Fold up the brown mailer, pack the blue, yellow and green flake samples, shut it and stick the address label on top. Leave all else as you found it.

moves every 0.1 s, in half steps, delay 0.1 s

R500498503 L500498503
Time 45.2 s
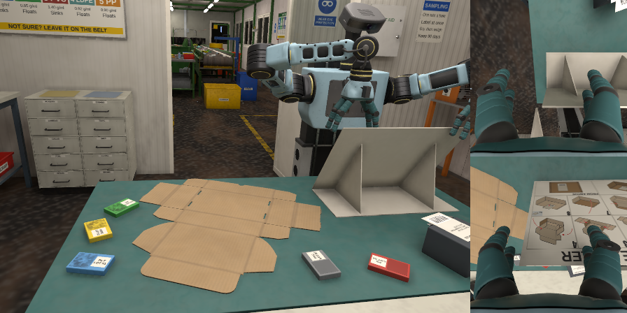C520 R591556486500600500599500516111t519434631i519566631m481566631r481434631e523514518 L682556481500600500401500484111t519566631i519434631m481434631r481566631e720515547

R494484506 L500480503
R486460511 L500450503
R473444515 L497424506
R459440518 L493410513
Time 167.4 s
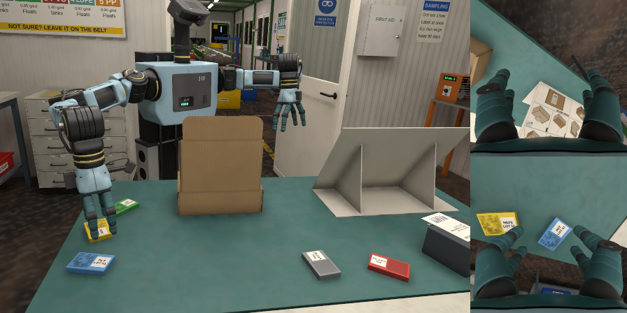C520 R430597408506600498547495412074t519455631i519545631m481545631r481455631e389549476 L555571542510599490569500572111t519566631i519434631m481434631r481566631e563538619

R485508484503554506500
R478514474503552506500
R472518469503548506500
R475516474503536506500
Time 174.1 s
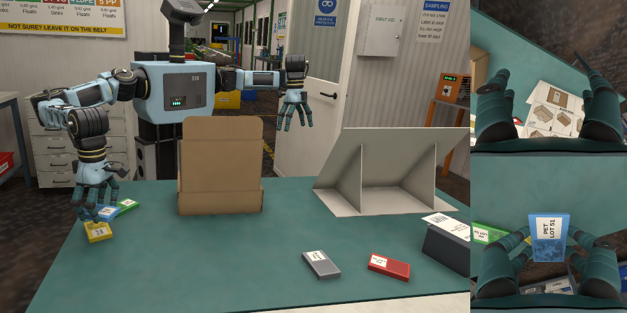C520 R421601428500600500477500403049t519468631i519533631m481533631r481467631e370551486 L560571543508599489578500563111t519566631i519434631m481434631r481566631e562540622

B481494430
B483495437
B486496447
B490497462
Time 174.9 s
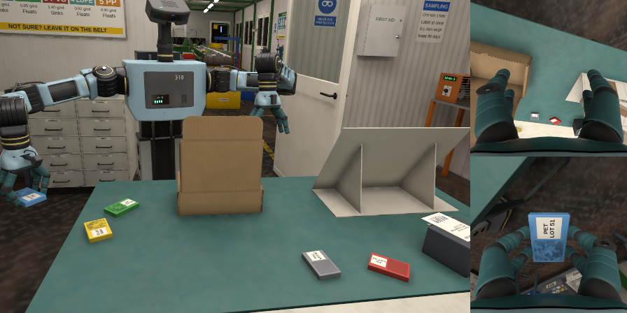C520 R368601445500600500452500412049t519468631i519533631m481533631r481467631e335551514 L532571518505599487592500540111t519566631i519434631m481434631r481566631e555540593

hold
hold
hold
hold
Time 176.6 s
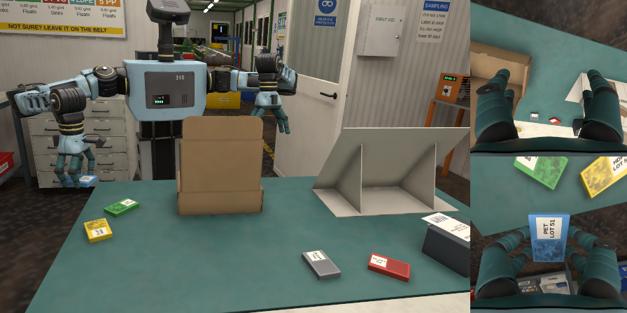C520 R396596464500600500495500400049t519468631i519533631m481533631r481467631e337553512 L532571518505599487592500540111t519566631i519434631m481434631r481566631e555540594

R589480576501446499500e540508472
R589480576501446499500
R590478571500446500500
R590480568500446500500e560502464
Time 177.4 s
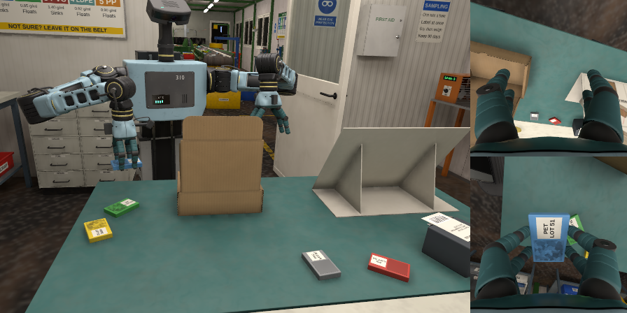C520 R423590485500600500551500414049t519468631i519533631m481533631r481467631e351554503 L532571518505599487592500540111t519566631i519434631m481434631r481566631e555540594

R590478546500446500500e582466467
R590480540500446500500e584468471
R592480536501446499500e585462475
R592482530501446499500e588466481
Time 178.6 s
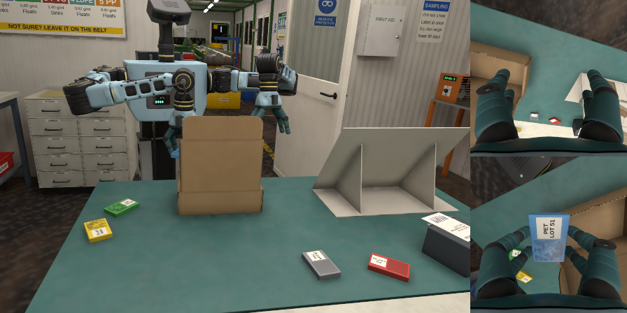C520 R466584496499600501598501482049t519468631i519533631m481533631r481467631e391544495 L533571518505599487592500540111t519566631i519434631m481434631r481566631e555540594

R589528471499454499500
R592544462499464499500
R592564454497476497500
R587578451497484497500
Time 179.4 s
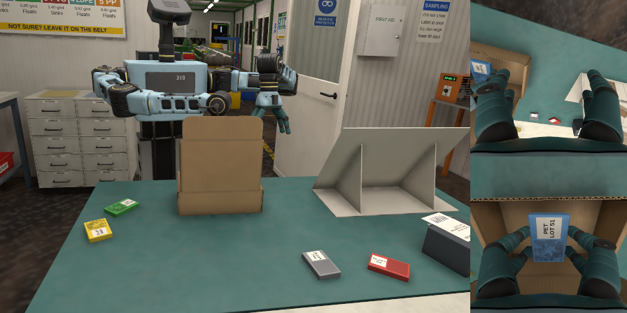C520 R492600486499600501599501515049t519468631i519533631m481533631r481467631e418547506 L533571518505599487592500540111t519566631i519434631m481434631r481566631e555540594

R499582493
R496564496t500509498i500485497m500486498r500514498
R496538499t500503499i500495499m500495499r500505499
Rt500499500i500501500m500501500r500499500
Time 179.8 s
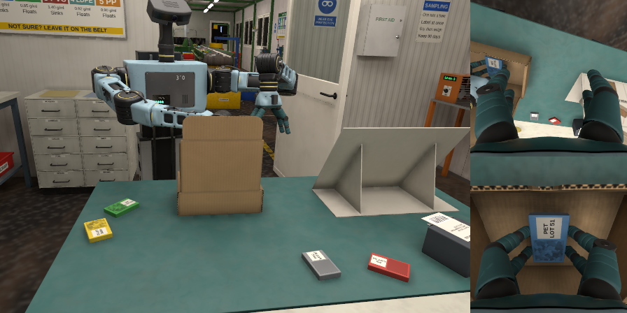C520 R493613484499600500599500515049t519468631i519534631m481533631r481467631e420553508 L533571518505599487592500540111t519566631i519434631m481434631r481566631e555540594

R496506501t500497500i500503500m500503500r500497500
Rt500495500i500505500m500505500r500495500
Rt500493500i500506500m500506500r500494500
Rt500495500i500504500m500504500
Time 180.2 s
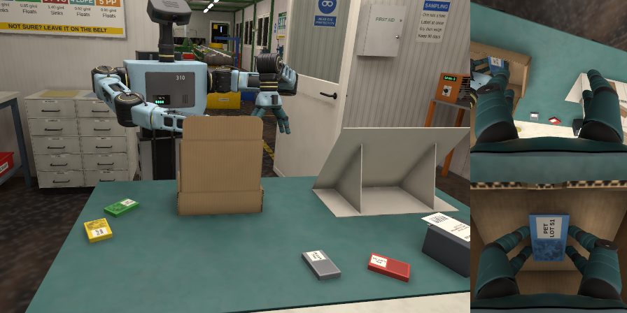C520 R493616483500600500599500515056t519464631i519537631m481536631r481464631e420555508 L533571518505599487592500540111t519566631i519434631m481434631r481566631e555540594

Rr500498500
R499496501
R499484501
R497466503
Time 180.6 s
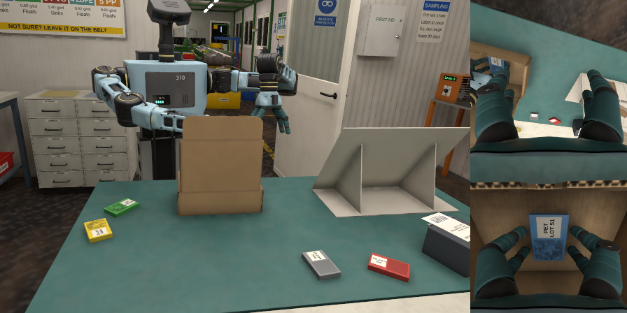C520 R493616483500600500599500514064t519460631i519540631m481540631r481460631e420555508 L533571518505599487592500540111t519566631i519434631m481434631r481566631e555540594

R496442504
R494422508
R496408510
R493402516t500495500i500505500m500505500r500495500
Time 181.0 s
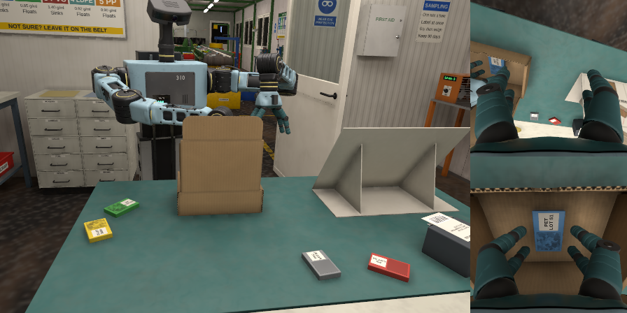C520 R493609484500600500599500514064t519460631i519540631m481540631r481460631e419552507 L533571518505599487592500540111t519566631i519434631m481434631r481566631e555540594

R474400531501506501500e472460480
R453400546501512501500m500505500e449464469
R426408556501520501500e427474460
R406420559501526501500e411482458
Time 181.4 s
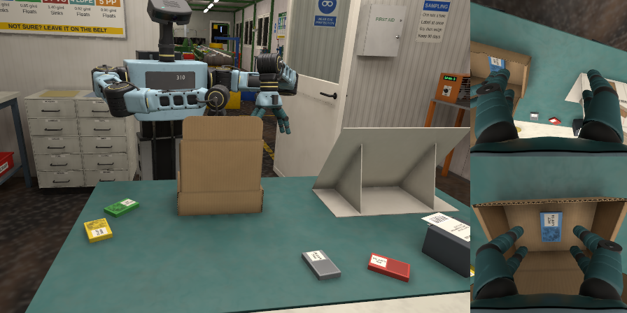C520 R490592489500600499599500511073t519455631i519545631m481544631r481456631e415546504 L533571518505599487592501540111t519566631i519434631m481434631r481566631e555539594

R388442552501532501500r500499500e398490460
R375462542501534501500e384482462
R365484529501536501500e374488469 Le500506494
R358500516504538501500e367500479
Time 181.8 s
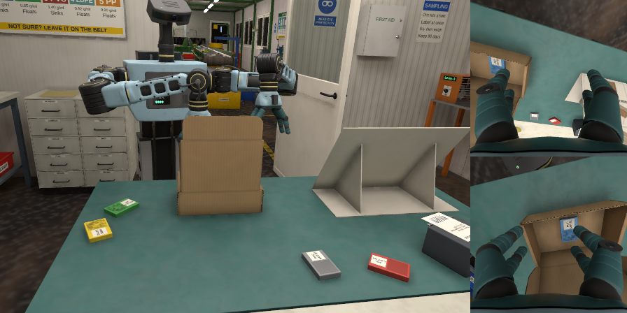C520 R474583496501600499600499495074t519455631i519545631m481545631r481455631e400543497 L533571518505599487592500540111t519566631i519434631m481434631r481566631e555540594

R357514500504540501500e366508489
R360524484504540501500 Le500496500
R364530465503542503500
R373534448503542503500
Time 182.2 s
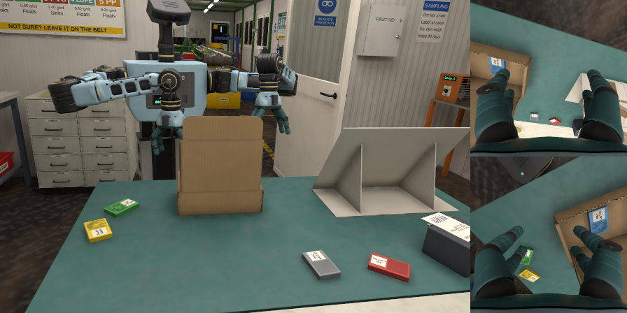C520 R453585496501600499597498475074t519455631i519545631m481545631r481455631e379544495 L533571518505599487592500540111t519566631i519434631m481434631r481566631e555540593

R382536431503542503500
R393540417501542501500
R407542403500538503500
R421546395500534503500
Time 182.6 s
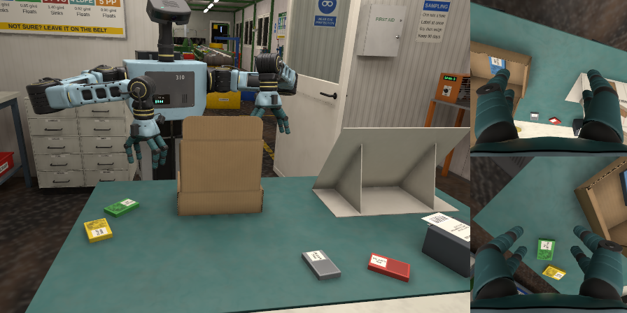C520 R437590487501600500590499457074t519455631i519545631m481545631r481455631e361546498 L532571518505599487592500540111t519566631i519434631m481434631r481566631e555539594

R434552388499524501500
R444554392
R460542419
R476526453
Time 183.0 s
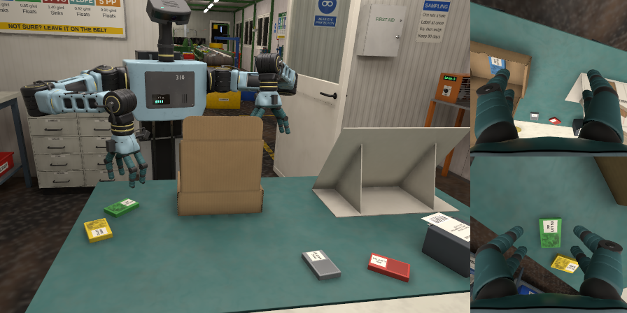C520 R425598468500600501582500443074t519455631i519545631m481545631r481455631e355548500 L532571518505599487592500540111t519566631i519434631m481434631r481566631e555539594

R490512482497502500500
hold
hold
hold
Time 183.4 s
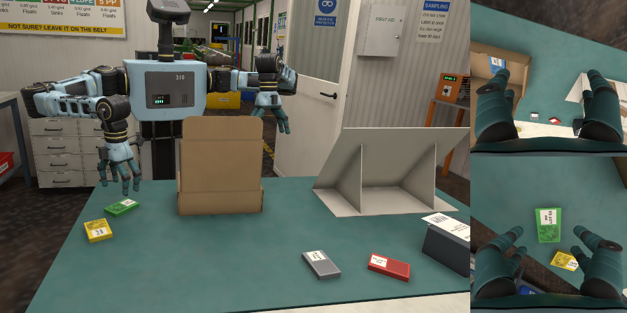C520 R423600464500600500582500443074t519455631i519545631m481545631r481455631e355549500 L532571518505599487592500540111t519566631i519434631m481434631r481566631e555539594

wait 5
R497524500500494500500t500503500i500497500m500497500r500504500
R499550499500490500500t500508500i500489500m500489500r500511500
R497570500500490500500t500504500i500496500m500496500r500504500
R499576501500492500500t500500501i500501500m500501500r500499500
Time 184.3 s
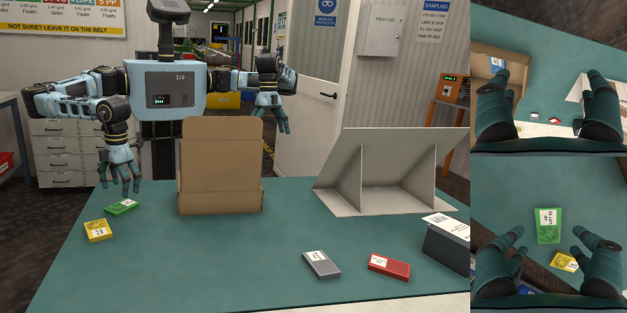C520 R423603464500600500583500444068t519458631i519542631m481542631r481459631e355550500 L532571518505599487592500540111t519566631i519434631m481434631r481566631e555539594

R499568501i500504500m500503500
R499556501t500498500
R499536501i500501500
hold
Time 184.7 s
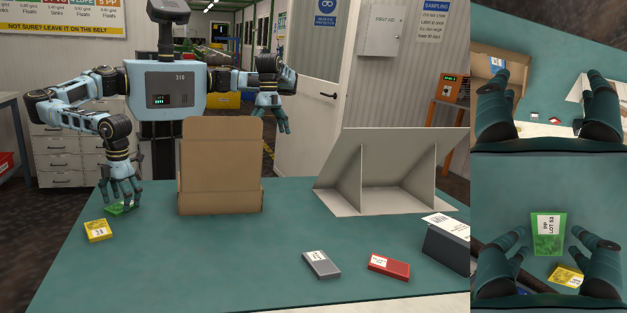C520 R423614464500600500585500447068t519458631i519542631m481542631r481458631e356554501 L532571518505599487592500540111t519566631i519434631m481434631r481566631e555539594

hold
Rt500506500i500494500m500494500r500506500
Rt500512500i500488500m500488500r500512500
R499500501t500501500i500498500m500498500r500502500
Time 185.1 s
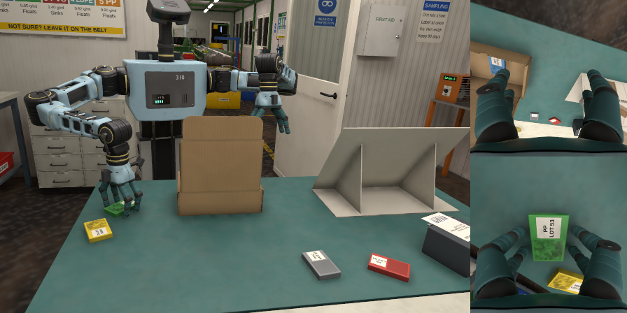C520 R423617464500600500585500447066t519459631i519541631m481541631r481459631e356555501 L532571518505599487592500540111t519566631i519434631m481434631r481566631e555539594

Rt500505499i500492499m500492499r500508499
Rt500510498i500485497m500485497r500515497
Rt500516497i500478495m500478495r500522495
Rt500513498r500521496
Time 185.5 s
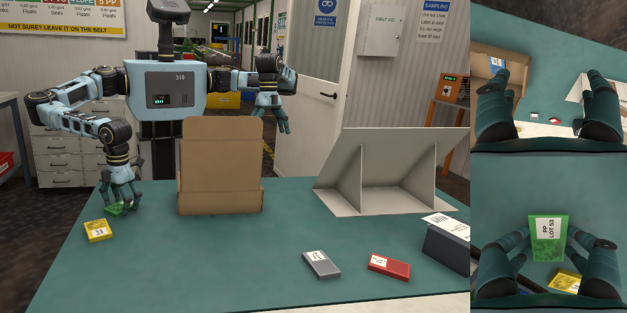C520 R423617464500600500585500447051t519466630i519533631m481533631r481466631e356555501 L532571518505599487592500540111t519566631i519434631m481434631r481566631e555539594

hold
R500496503
R500482503i500480496
R500464503
R499442501
R499430501e500470494
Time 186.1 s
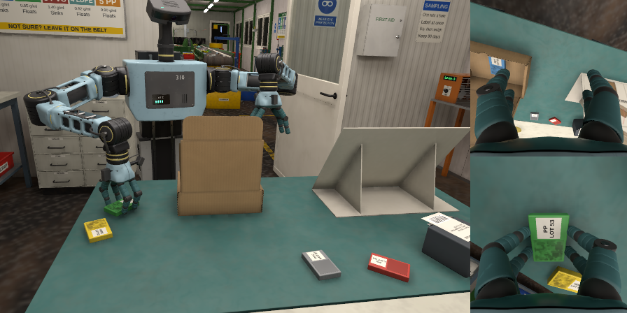C520 R423615464500600500585500447049t519467630i519533631m481533631r481467631e356554501 L532571518505599487592500540111t519566631i519434631m481434631r481566631e555539594

R499440501
hold
hold
hold
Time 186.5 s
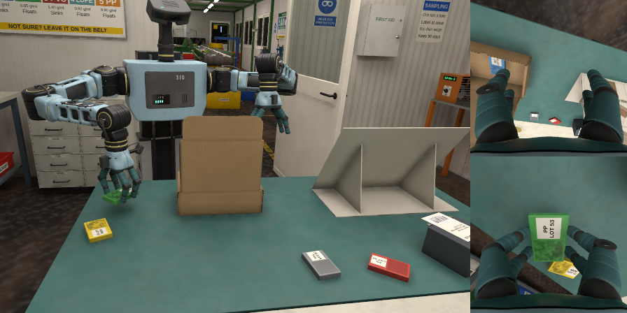C520 R423607464500600500585500447049t519467630i519533631m481533631r481467631e355550500 L532571518505599487592500540111t519566631i519434631m481434631r481566631e555539594

hold
hold
R517474537500494500500
R535452570500486500500
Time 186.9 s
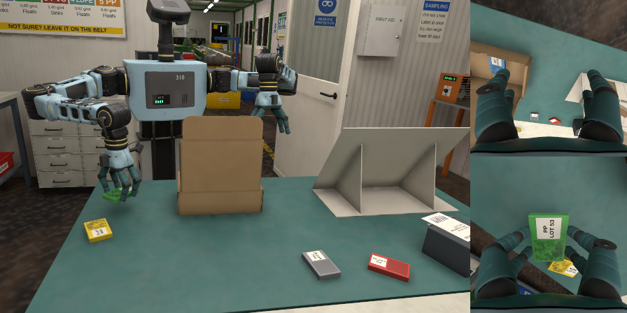C520 R423605464500600500585500447049t519467630i519533631m481533631r481467631e355550500 L532571518505599487592500540111t519566631i519434631m481434631r481566631e555539594

R555434598500478500500
R569430609500472500500
R581432608500468500500
R591438604501464501500
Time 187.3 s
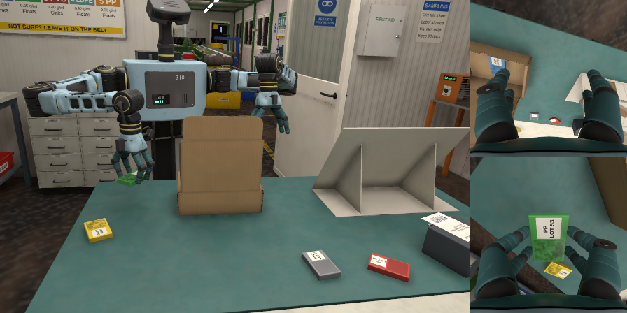C520 R431596477500600499590499457049t519467630i519533631m481533631r481467631e357548499 L532571518505599487592500540111t519566631i519434631m481434631r481566631e555539594

R601442594501462501500
R613444583503458500500e608478478
R623448567501458499500e622476484
R630454552501456499500e633474492
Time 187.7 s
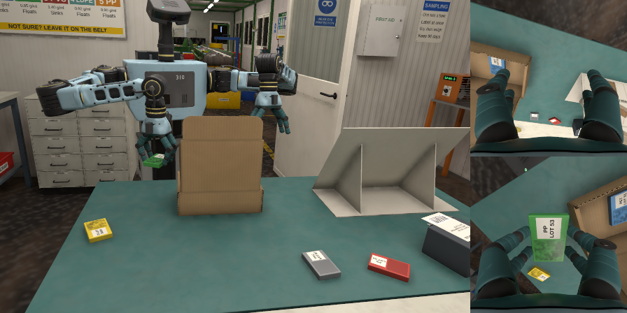C520 R447587491500600500597500476049t519467630i519533631m481533631r481467631e370546496 L532571518505599487592500540111t519566631i519434631m481434631r481566631e555539594

R636466532500456500500e640476502
R641482512500456500500e640478514
R639506490499458499500
R632530471500462497500
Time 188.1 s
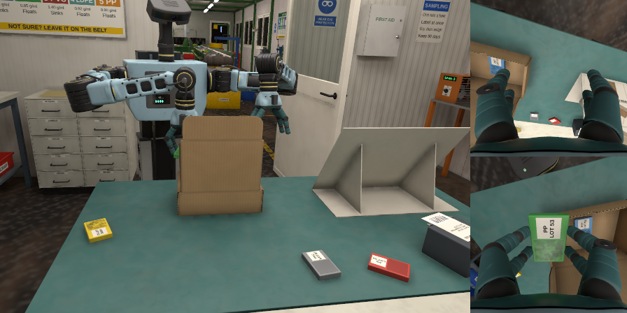C520 R468583495499600501600501499049t519467630i519533631m481533631r481467631e390542495 L533571518505599487592500540111t519566631i519434631m481434631r481566631e555539594

R619556456499472496500
R604578448499482496500
R578592451
R554598458
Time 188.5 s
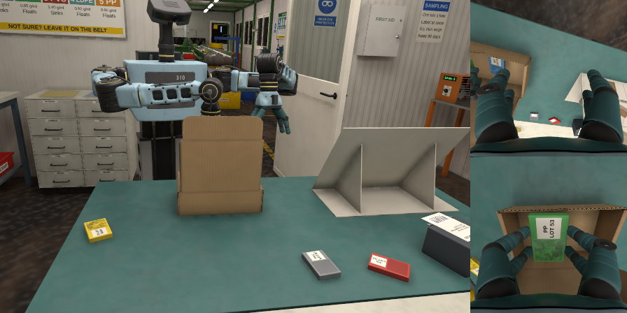C520 R485589490499600502599501513049t519467630i519533631m481533631r481467631e410543501 L533571518505599487592500540111t519566631i519434631m481434631r481566631e555540594

R530600468
R513596476
R503582486
R499562493t500509499i500485497m500485497r500515497
